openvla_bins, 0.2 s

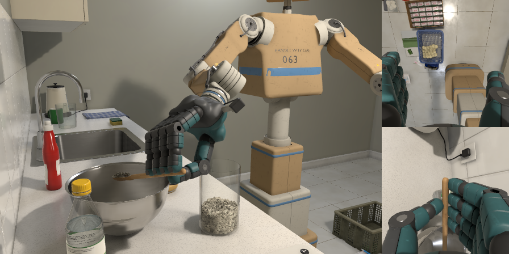R -38 81 616, -46 72 -52, -66 -67 -34, 6, tips 0 -17 180, 43 15 183, 14 15 183, -14 15 183, -43 15 183. L 912 97 1035, 0 97 22, -90 10 -41, 156, tips 0 97 180, 43 -93 183, 14 -93 183, -14 -93 183, -43 -93 183. Camera 425, 0 -98 -22

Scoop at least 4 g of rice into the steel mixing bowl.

117 119 135 106 138 113 0 128 128 128 128 128 128 128 128 128 128 128 128 128 128 128 128 128 128 128 128 128 255 128 128 128 128 128 128 128 128 128 128 128 128 128 128 128
